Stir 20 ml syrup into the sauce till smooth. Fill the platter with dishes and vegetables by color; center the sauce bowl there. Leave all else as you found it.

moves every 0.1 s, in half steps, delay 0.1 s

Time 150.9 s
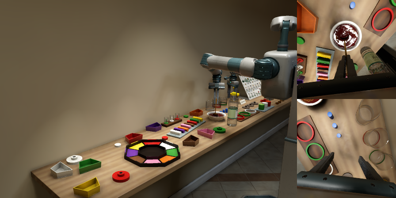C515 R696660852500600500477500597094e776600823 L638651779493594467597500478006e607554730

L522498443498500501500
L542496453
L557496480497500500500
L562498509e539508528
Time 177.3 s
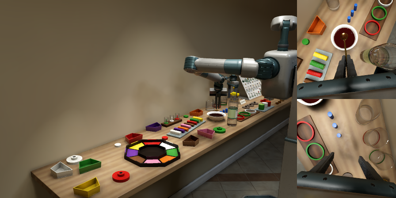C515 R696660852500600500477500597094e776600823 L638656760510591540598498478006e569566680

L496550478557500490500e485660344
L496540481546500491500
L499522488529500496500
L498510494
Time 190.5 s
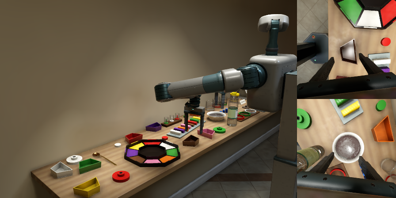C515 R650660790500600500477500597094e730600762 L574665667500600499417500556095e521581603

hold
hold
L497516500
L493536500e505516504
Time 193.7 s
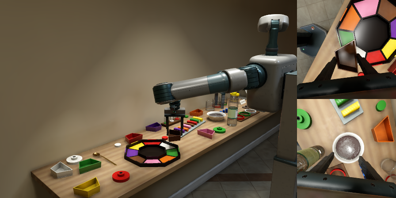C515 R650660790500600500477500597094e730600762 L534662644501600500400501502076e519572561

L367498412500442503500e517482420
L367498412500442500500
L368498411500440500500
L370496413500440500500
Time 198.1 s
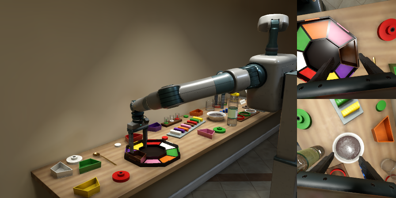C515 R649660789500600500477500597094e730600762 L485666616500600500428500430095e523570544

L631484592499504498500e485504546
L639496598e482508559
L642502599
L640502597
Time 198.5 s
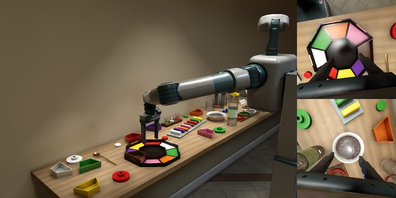C515 R649660790500600500477500597094e730600762 L506663631500600500427499432095e521571552

L640502597500502497500
L640502597
L642502599502504499500e488526617
L640502597e493526628
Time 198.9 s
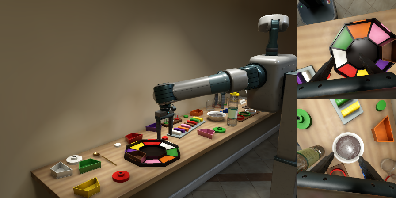C515 R650660790500600500477500597094e730600762 L530663648500600500426500432095e518575569

L640502597e500524640
L640502597500502500500
L640502597
L640502597
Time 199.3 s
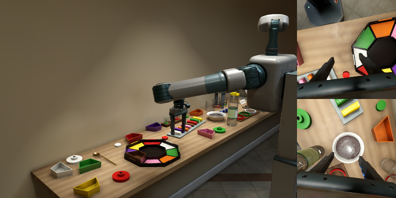C515 R650660790500600500477500597094e730600762 L553664664500600500425499433095e519579592

L640502597502502499500
L639502596e550532653
L640502597502504499500e560528653
L638502597e568520651
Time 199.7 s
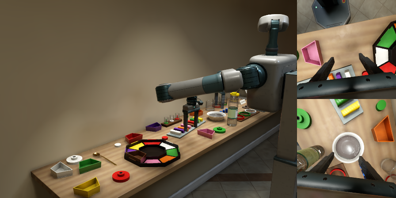C515 R650660790500600500477500597094e730600762 L577665681500600500425499434095e526585618

L635502594
L626500588502502499500
L604500569
L577500550
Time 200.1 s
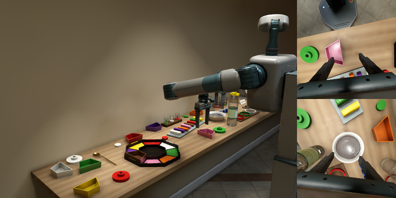C515 R650660790500600500477500597094e730600762 L599665697500600499424499435095e539588641

L545500526
hold
hold
L502498499
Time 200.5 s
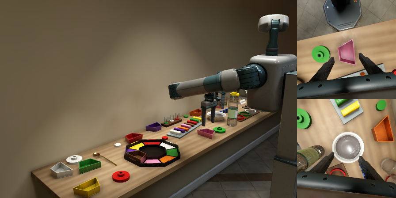C515 R650660790500600500477500597094e730600762 L606665702500600500424500435095e544590646

hold
hold
L500516497
L499536496
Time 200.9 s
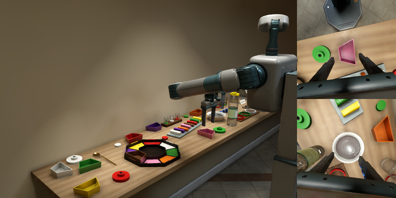C515 R650660790500600500477500597094e730600762 L607665703500600500424500435095e544590646

L498560494500502500500
L496574495
L498572494e512538493
L499558496e510526497
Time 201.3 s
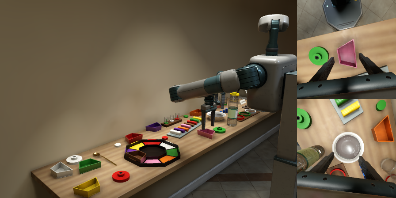C515 R650660790500600500477500597094e730600762 L606676702500600500423500436095e545597644

L500532497e507514500
L500514497
hold
L500500497500500500479
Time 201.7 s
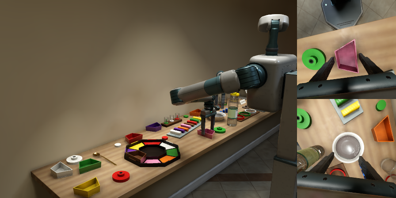C515 R650660790500600500477500597094e730600762 L606682702500600500423500436095e546598644

hold
hold
L500498497500500500496
hold
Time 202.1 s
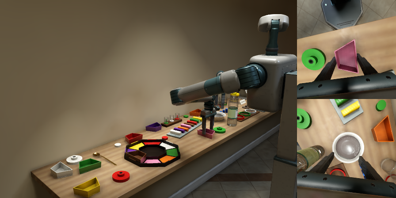C515 R650660790500600500477500597094e730600762 L606682702500600500423500436076e546598644

hold
hold
hold
L499498496
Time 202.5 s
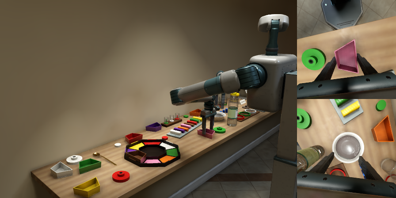C515 R650660790500600500477500597094e730600762 L606682702500600500423500436076e546598644

L498498494
hold
hold
hold
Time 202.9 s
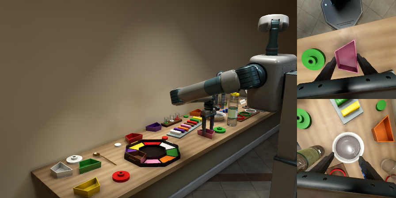C515 R650660790500600500477500597094e730600762 L606682702500600500423500436076e546598644

hold
L500476497
L498448497
L488408487
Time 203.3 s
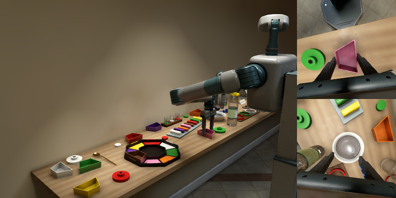C515 R650660790500600500477500597094e730600762 L606680702500600500423500436076e545597644

L471386472500498500500
L440404440500488500500e438442444
L411438412500476500500e422458403
L390472390500470500500e417476370
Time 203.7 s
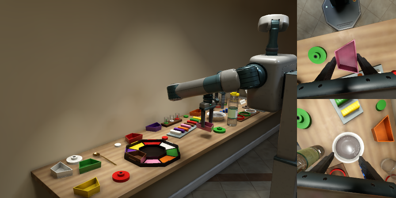C515 R650660790500600500477500597094e730600762 L600664696500600500425500433076e536588636

L381488382499470498500e422482353
L380496380499470498500e432484343
L381498382498470501500e443482340
L383498380498472501500e455480336
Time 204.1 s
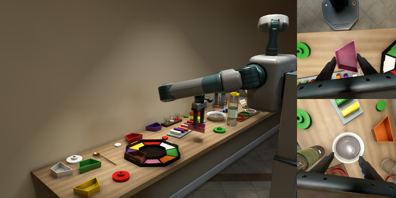C515 R649660790500600500477500597094e730600762 L580662677501600500438501421076e523585610

L383498380498472501500e465476334
L381498382500472500500e476470331
L380498380500470500500
L380498380498472501500
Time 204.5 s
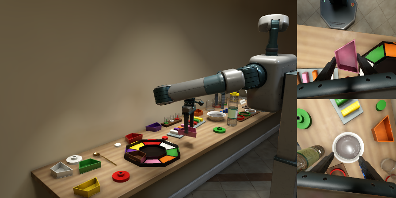C515 R650660790500600500477500597094e730600762 L560662658501600500452501412076e518580581

L380498380498472501500
L381498382498472501500
L381498382498470501500e525466364
L381498384498470501500e529464376
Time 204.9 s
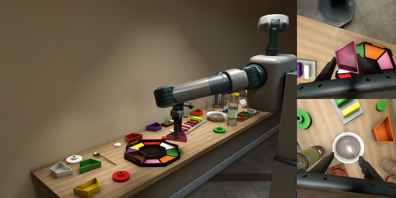C515 R650660790500600500477500597094e730600762 L540662638501600500468500405076e521575554

L380498383498472501500e533466388
L380498383501472502500e538472397
L382498383501472502500e537474410
L390506390500472503500e532478429
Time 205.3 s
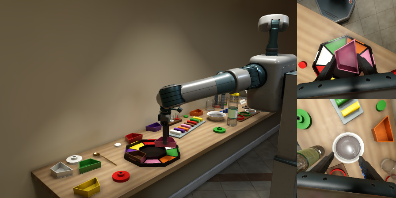C515 R649660790500600500477500597094e730600762 L519662619501600500484500401076e527570535

L405514404498474501500
L433530430498482501500
L460540460
L484532482
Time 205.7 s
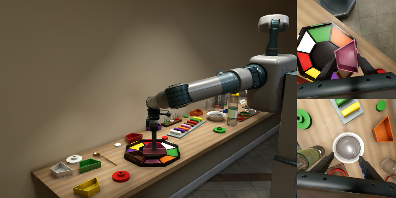C515 R649660789500600500477500597094e730600762 L505665605501600500497500400076e530568529

L495516494
hold
hold
hold
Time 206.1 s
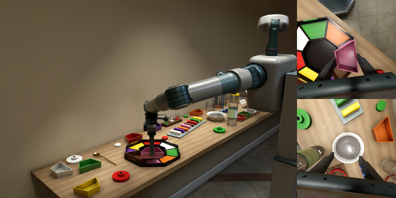C515 R649660789500600500477500597094e730600762 L502669602500600500498500400076e530569529

hold
L503498500
L504498502
hold
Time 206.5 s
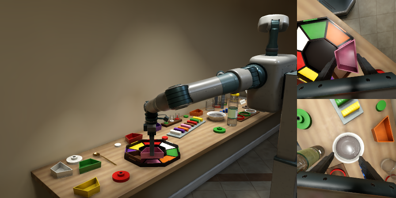C515 R649660789500600500477500597094e730600762 L502669602500600500498500400076e530569529

hold
hold
L503510500
L503524500
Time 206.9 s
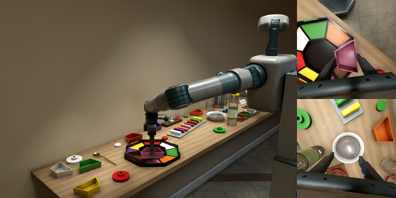C515 R649660789500600500477500597094e730600762 L503669603500600500498500400076e530569529

L503538500
L503544498
L504542499
L503536500
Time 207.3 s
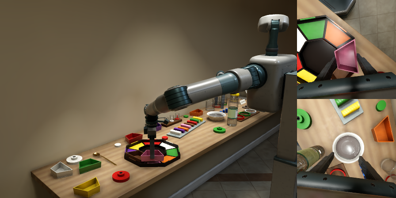C515 R649660789500600500477500597094e730600762 L503676603501600500498500400076e529572531

L502522499
hold
hold
hold
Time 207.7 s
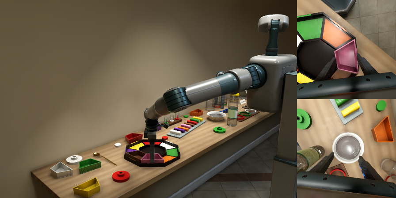C515 R649660789500600500477500597094e730600762 L503680603500600500498500400076e529573532

L503498500500500500512
hold
hold
hold
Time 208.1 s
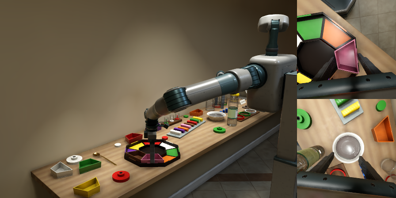C515 R649660789500600500477500597094e730600762 L503680603500600500498500400088e529573532

L502494499
L502474499
L504448502
L512416519
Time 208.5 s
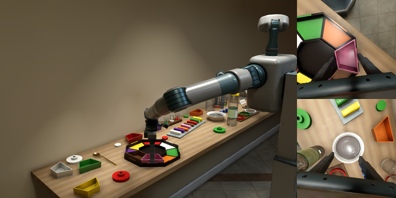C515 R649660789500600500477500597094e730600762 L503678603501600500498500400088e529572531

L524398542500502500460
L544416582500510500460
L561450614500518500460e463504578
L573482638500524500486
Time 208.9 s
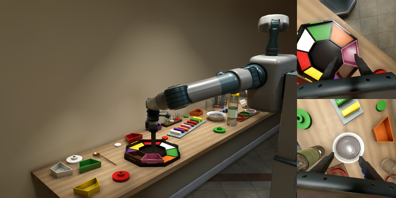C515 R650659789500600500477500597094e730600762 L507664611500600500495500400048e527570535

L575496644500524500500
L578500647500522500500
L579502646500522500500
L579502646500522500500e473528650
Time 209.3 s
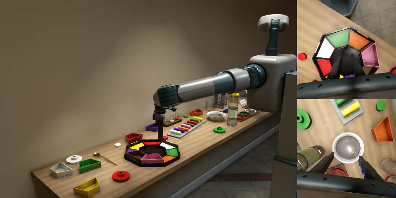C515 R649660790500600500477500597094e730600762 L519663636500600500482500402034e520575556

L579502646502522499500e481522654
L576502645502520499500
L576502645502520499500
L576502645501520502500
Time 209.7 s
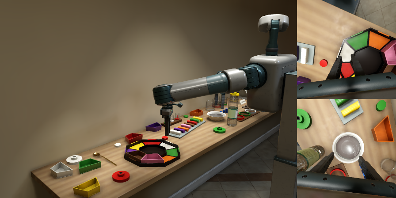C515 R650660790500600500477500597094e730600762 L532664660501600499470500405034e518578582

L578502647501522502500e520518660
L578502644501522502500e530514660
L576502645502522499500e539512656
L578502644502522499500e550516653
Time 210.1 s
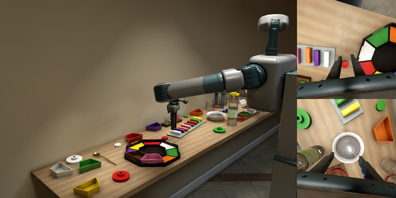C515 R650660790500600500477500597094e730600762 L543664682500600499459499409034e521581602

L576502645503522500500e561514654
L578500644503520500500e570510650
L575500644503520500500e579508646
L573500638503520500500e587508640
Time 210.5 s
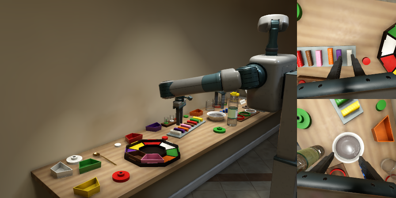C515 R650660790500600500477500597094e730600761 L558665710501600499447499415034e533583634

L567502630503520500500e592506629
L556500605503516500500
L540500577503512500500
L522498543
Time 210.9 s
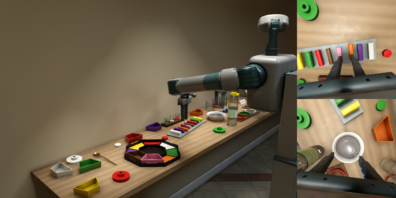C515 R650660790500600500477500597094e730600762 L569666731501600499438500421034e547583652

hold
hold
hold
hold
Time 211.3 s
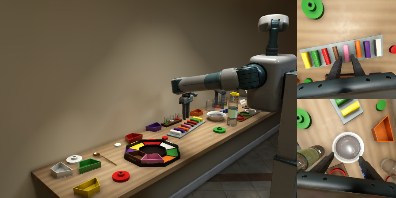C515 R650660790500600500477500597094e730600762 L571666735501600500437500423034e549583654

hold
hold
hold
L498498494
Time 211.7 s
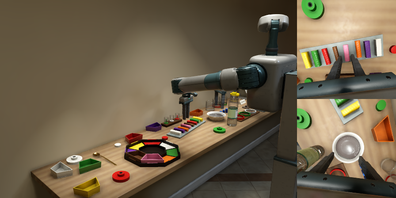C515 R650660790500600500477500597094e730600761 L571666735501600500437500423034e549583654

hold
hold
hold
hold
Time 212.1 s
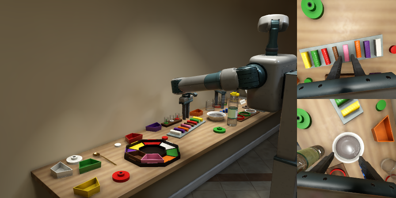C515 R650660790500600500477500597094e730600761 L571666735501600500437500423034e548583654

L502518496500502500500
L502540496
L504564495500504500500
L504576495
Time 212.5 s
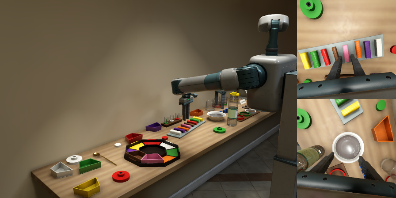C515 R650660790500600500477500597094e730600761 L571670735501600500436500423034e550587654

L504574495
L502560496
L500536497
hold
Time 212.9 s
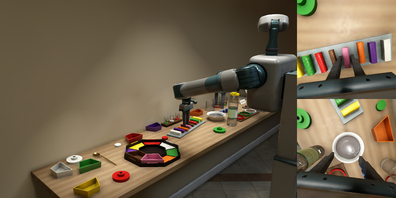C515 R650660790500600500477500597094e730600762 L571682735501600500435500424034e553593654

hold
L500498497500500500488
hold
L500498497
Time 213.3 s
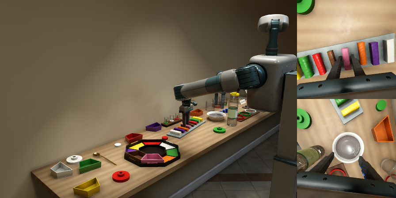C515 R650660790500600500477500597094e730600762 L572683735501600500435500424024e553594654

L500498497500500500496
hold
hold
L499476496e496482505
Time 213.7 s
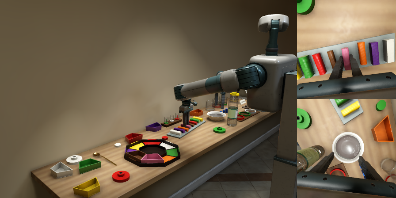C515 R650660790500600500477500597094e730600762 L572683735500600500435500424024e553594654

L499448496
L493408488
L486386471
L468396434500492500500
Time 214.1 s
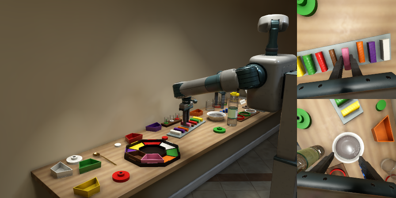C515 R650660790500600500477500597094e730600762 L571674734500600500435500424024e548587652

L449428396500484500500e417460412
L435464366500478500500e410480383
L427484352499478498500e415488374
L426496348499478498500e424496365
